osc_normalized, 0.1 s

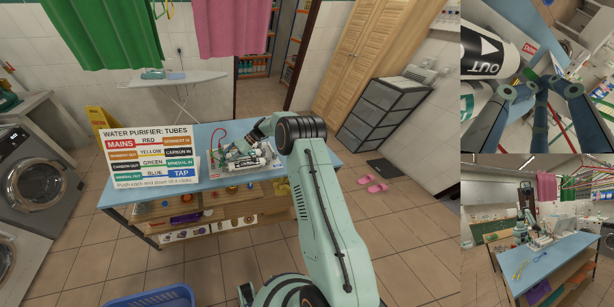R 570 110 90, -16 78 -61, -12 60 79, 1, tips 0 2 145, 8 8 149, -5 11 148. Base. Head -12 46. Camera 48 193 686, 68 -14 -72, -20 -98 0

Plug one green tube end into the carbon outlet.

[0.000, 0.000, 0.000, 0.000, 0.000, 0.000, 0.75, 0.000, 0.000, 0.000, 0.000, 0.000, 0.000, 0.000, 0.000, 0.000, 0.000, 0.000, 0.000, 0.000, 0.000]
